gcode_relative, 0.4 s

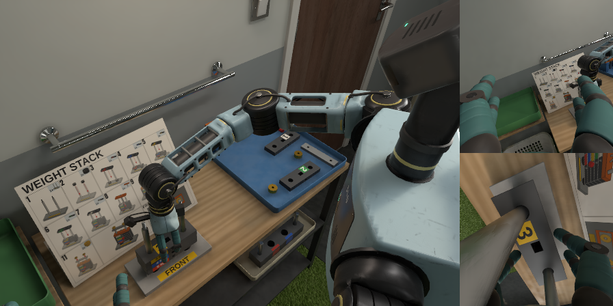R 506 -1 90, 0 1 -100, 65 -76 0, 66, tips 18 -50 131, 19 32 131, -19 51 131, -19 -32 131. L 443 323 416, 77 -63 -7, -62 -72 -32, 112, tips 19 66 131, 19 -66 131, -19 -66 131, -19 66 131. Base. Camera 190 451 871, 24 -71 -66, -94 -34 3

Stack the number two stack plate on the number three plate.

T1 G91 G1 X0.3 Y-0.4 Z41.4 A0.0 B0.0 C0.0 S65.8
